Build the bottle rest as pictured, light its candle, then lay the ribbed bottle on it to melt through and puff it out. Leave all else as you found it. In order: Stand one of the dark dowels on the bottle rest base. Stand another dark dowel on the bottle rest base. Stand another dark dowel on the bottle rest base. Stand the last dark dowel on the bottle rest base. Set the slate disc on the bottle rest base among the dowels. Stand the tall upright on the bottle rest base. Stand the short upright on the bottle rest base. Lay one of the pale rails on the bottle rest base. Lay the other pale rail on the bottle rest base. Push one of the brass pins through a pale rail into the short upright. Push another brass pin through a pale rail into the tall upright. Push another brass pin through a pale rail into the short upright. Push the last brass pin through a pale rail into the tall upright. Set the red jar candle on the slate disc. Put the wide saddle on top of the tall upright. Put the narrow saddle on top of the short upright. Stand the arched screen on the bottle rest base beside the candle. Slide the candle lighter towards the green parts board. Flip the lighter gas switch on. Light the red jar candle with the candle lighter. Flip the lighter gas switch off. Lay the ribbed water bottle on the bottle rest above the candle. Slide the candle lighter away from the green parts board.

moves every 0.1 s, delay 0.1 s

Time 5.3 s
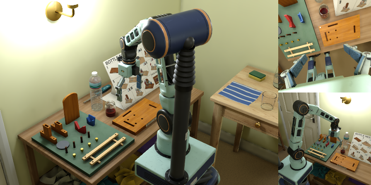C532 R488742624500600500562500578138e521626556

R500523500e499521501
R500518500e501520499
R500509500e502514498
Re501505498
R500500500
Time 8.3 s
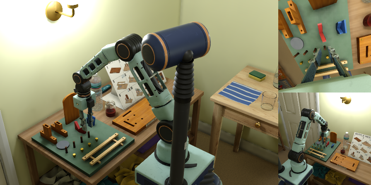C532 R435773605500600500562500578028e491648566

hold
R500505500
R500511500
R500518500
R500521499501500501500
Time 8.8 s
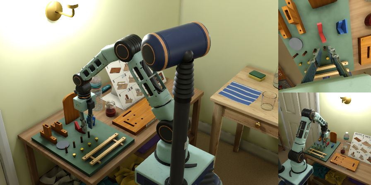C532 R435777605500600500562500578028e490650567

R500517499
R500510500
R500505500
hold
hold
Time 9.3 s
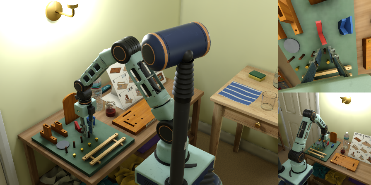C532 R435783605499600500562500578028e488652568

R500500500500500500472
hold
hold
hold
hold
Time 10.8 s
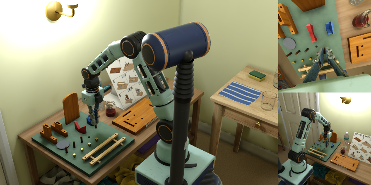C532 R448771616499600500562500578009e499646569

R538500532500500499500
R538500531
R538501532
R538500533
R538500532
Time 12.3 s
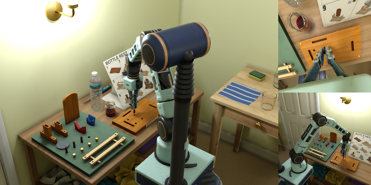C532 R492776653500600500562500578009e514651588

hold
R500504499
R500509499501500500500
R500512499
R500513500
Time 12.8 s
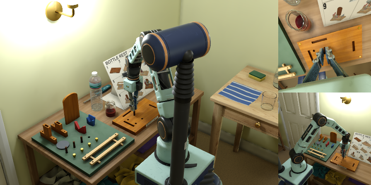C532 R492779653500600501562499578009e514652588

R500512500
R500510500
hold
hold
hold
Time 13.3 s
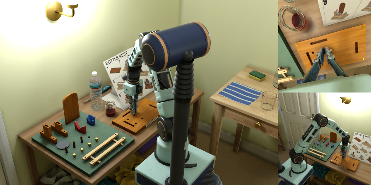C532 R492783653500600501562499578009e513654590

R500501500500500500513
hold
hold
hold
hold
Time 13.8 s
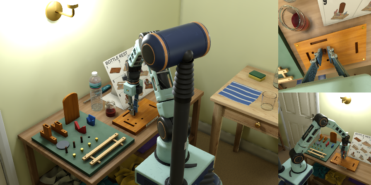C532 R492783653500600501562499578022e513654590

hold
R500495500
R500487500
R499476500
R498466498
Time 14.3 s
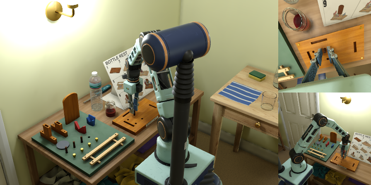C532 R492777653500600501562499578022e514652588

R491468491500500500506
R480480482
R469492473
R463498467
R460500464
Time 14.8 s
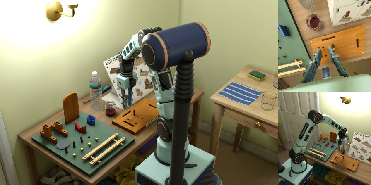C532 R480768641500600501562499578028e511645577

R459500464
R459500464
R459500464
R458500464
R460500465
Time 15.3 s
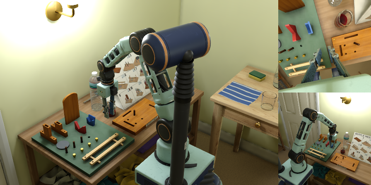C532 R457768621500600501562499578028e503644569

R460500464
R459500463
R459500464
R461500466499500501500
R467502472
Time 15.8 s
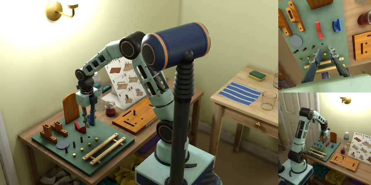C532 R434767601500600501562500578028e494646562

R477506479
R485509487
R494512495
R499510500
R500505500
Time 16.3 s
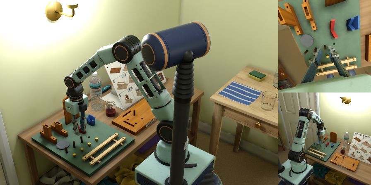C532 R427772595499600500562500578028e489649562

hold
hold
hold
R500505501
R500511501
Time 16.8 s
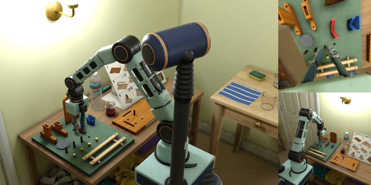C532 R427773595499600500562501578028e488649562

R500518500
R500521500
R500518500
R500511500
hold
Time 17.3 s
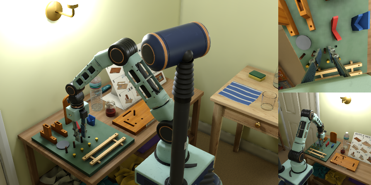C532 R427782595499600500562501578028e484653565

R501501500
R500500500500500500472
R500500500
hold
hold
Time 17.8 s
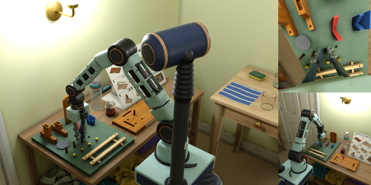C532 R427783595499600500562501578010e484653565

hold
hold
R500499500
R500493500
R501485500
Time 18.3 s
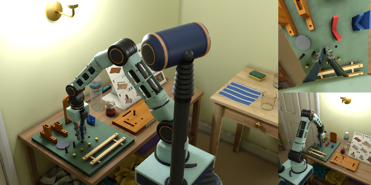C532 R427781595499600500562501578009e485652564

R504477503
R510473508
R520479517
R530490525
R535497530
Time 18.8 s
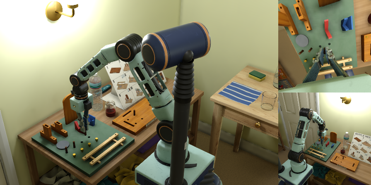C532 R436771602499600500562501578009e494646564

R538500531
R538500531
R539500532
R538500532
R538500531
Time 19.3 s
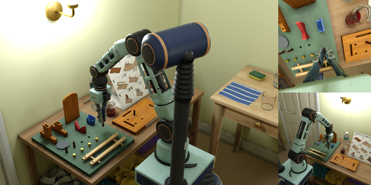C532 R457771620499600500562501578009e503644570

R537500531
R538500532
R538500532
R537501530
R529505524501500499500
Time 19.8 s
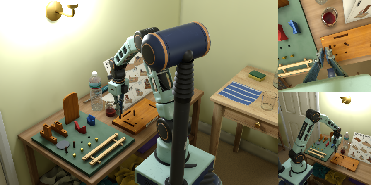C532 R478771637499600500562501578009e511645577

R521509518
R512511510
R505511504
hold
R499502500
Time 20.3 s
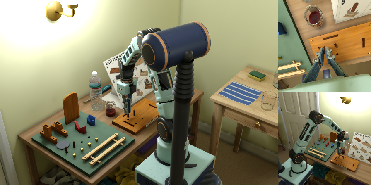C532 R484776642500600501562500578009e511648581

hold
hold
R500504500
R500509499
R500512499
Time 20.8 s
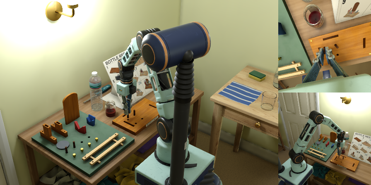C532 R484778642500600501562499578009e511649582

R500513500
R500512500
R500510500
hold
R500501500
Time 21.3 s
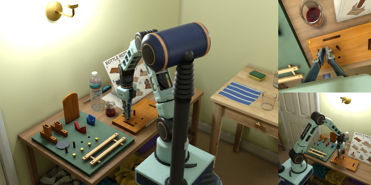C532 R484783642500600501562499578009e510651585

hold
hold
R500500500500500501513
hold
R500500500500500500500
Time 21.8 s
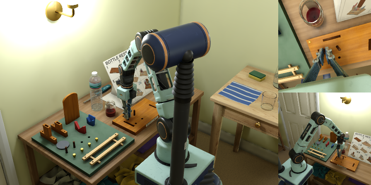C532 R484783642499600501562500578015e510651585

hold
hold
hold
R500496500
R500488500
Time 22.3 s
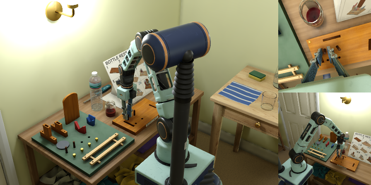C532 R484782642499600501562500578022e510651585

R500476500
R498466498
R491468491500500500506
R480480482
R470491474
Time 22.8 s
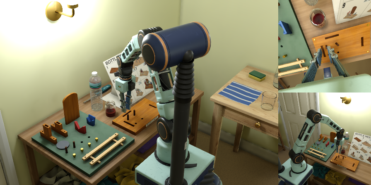C532 R480768638499600501562500578028e512644576

R463497468
R461500465
R460501464
R459500465
R459500464
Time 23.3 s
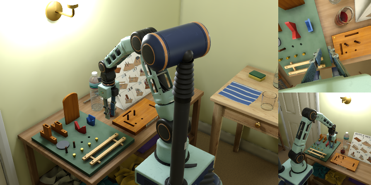C532 R458768619499600501562499578028e505643567

R459500464
R459500465
R459500464
R460500464
R460500465
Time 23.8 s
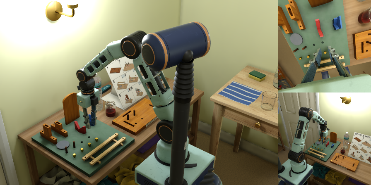C532 R435767599499600501562500578028e495645561

R462500467
R467502471
R476506479
R486509488
R494512496499500501500
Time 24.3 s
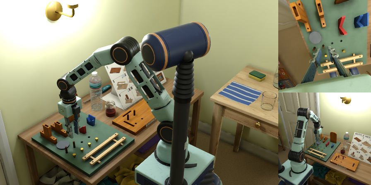C532 R420770585500600501562500578028e486649558

R500510500
R501505501
hold
R500500500
hold
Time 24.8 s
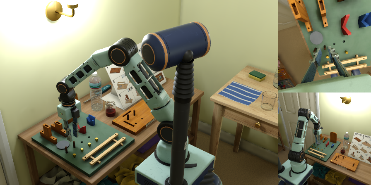C532 R419773585499600500562501578028e485650558

R500503500
R500508500
R500514500
R500520500
R500520500
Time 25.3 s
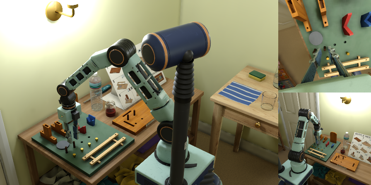C532 R419778585499600500562501578028e482652560

R500515500
R500508500
hold
hold
R500500500500500500472
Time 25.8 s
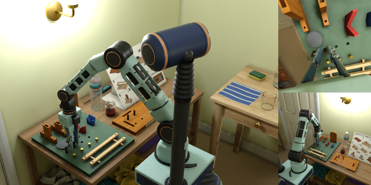C532 R419783585499600500562501578028e480654561

hold
hold
hold
hold
hold
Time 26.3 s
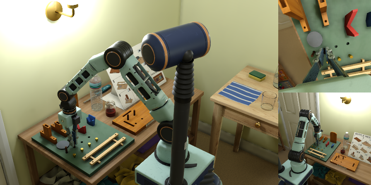C532 R419783585499600500562501578009e480654561

R500499500
R500492500
R501484501
R506476504
R513473509
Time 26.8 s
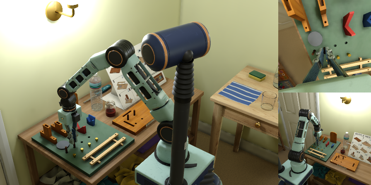C532 R420776586499600500562501578009e484651559

R524481517
R534492524
R541498529
R543499530
R542500529
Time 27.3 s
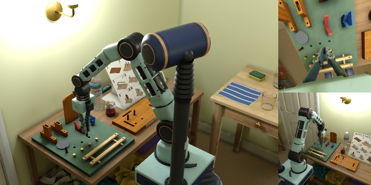C532 R439771599498600500562501578009e496644562

R542500530
R543500530
R542500530
R542500530
R543500530
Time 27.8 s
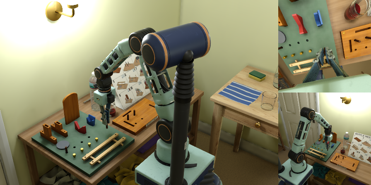C532 R463771616499600500562501578009e507642567

R542500530
R541500529
R542500530
R542500530
R542500530
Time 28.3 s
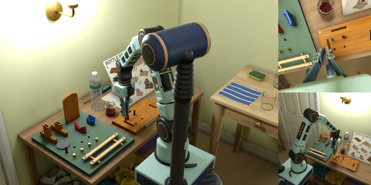C532 R486771632499600500562501578009e515642573

R541501529
R535505524
R526509518
R514511511
R505511504
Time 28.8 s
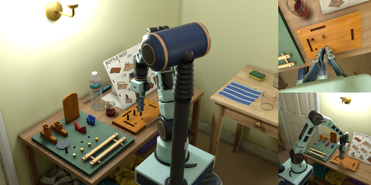C532 R503774644499600500562501578009e520645581

R501507501
hold
hold
hold
R500504499
